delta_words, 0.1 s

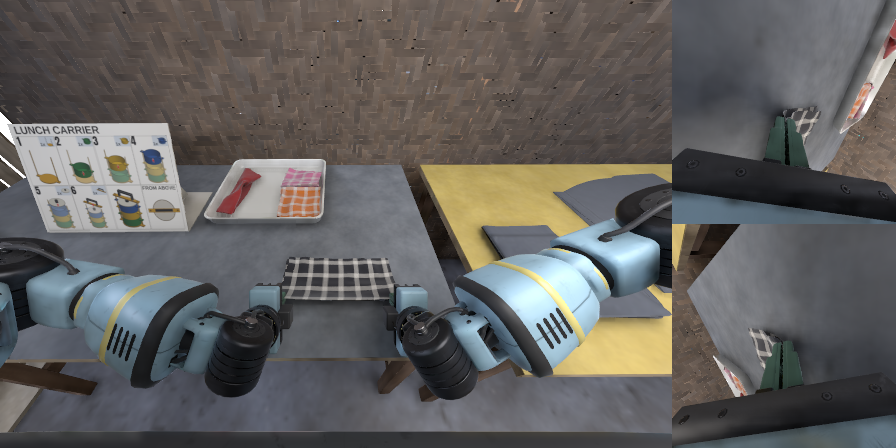R 132 476 228, -1 71 71, 0 71 -71, 1. L -126 477 231, 0 71 71, 0 -71 71, 2. Base. Head 0 46. Camera 1305, 0 72 70, 100 0 0

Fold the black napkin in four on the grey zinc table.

R right 0 tipaway 0 open 17 L left 1 tipaway 1 ccw 1 open 16 B500500500
